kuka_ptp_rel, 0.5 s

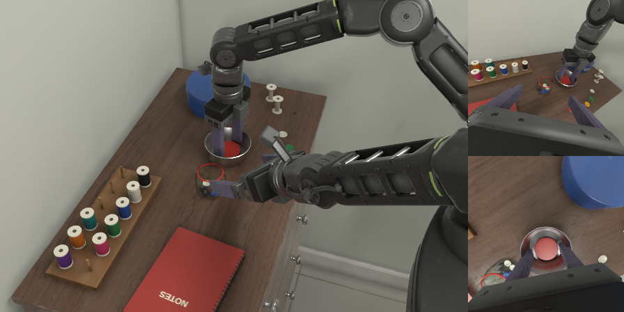R joints 14 45 19 71 -36 69 -149, 620 -259 35, 0 0 -100, -31 -95 0, 61. L joints -56 17 -29 129 -10 -6 -3, 527 -68 154, 63 -47 -61, -60 -80 0, 110. Torso joints 577. Camera 343 568 833, 22 -69 -69, -95 -31 1

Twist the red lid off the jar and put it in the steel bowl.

R: PTP_REL {A1 -0.80, A2 -7.75, A3 1.74, A4 1.97, A5 2.50, A6 6.04, A7 -0.40}
R: GRIP(100.7)
